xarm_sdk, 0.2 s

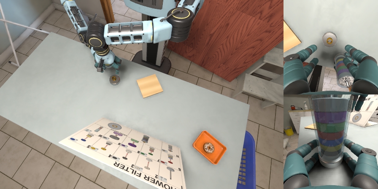R 434 -101 30, 41 90 -17, 91 -42 0, 53, tips 19 -34 130, 19 36 131, -19 36 131, -19 -35 131. L 505 -25 118, -1 0 -100, 29 -96 0, 63, tips 19 40 131, 19 -39 131, -19 -39 131, -19 40 131. Base. Camera 794 294 725, -34 -17 -93, -41 91 -1
right.set_servo_cartesian([433.9, -100.6, 30.0, 179.5, -80.0, 65.9])
right.set_gripper_position(403)
right.move_thumb(18.7, -33.6, 130.4)
right.move_index(18.6, 35.6, 130.9)
right.move_middle(-18.6, 36.4, 131.0)
right.move_ring(-18.6, -35.4, 130.8)
left.set_servo_cartesian([505.4, -24.8, 117.8, -179.8, 0.3, 16.6])
left.set_gripper_position(481)
left.move_thumb(18.9, 40.0, 130.8)
left.move_index(18.6, -39.4, 131.0)
left.move_middle(-18.6, -39.5, 131.1)
left.move_ring(-18.6, 39.6, 131.3)
base.move(0.0, 0.0, 0.0)

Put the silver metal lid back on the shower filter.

right.set_servo_cartesian([433.9, -100.4, 30.1, 179.6, -80.0, 65.9])
right.set_gripper_position(293)
right.move_thumb(18.7, -19.0, 127.6)
right.move_index(18.6, 11.2, 125.1)
right.move_middle(-18.6, 10.6, 125.2)
right.move_ring(-18.6, -10.7, 125.1)
left.set_servo_cartesian([511.1, -17.1, 69.1, -179.7, 0.3, 23.6])
left.set_gripper_position(484)
left.move_thumb(18.9, 40.9, 130.8)
left.move_index(18.6, -40.6, 131.0)
left.move_middle(-18.6, -39.3, 131.2)
left.move_ring(-18.6, 40.2, 131.3)
base.move(-0.2, -0.2, 0.0)
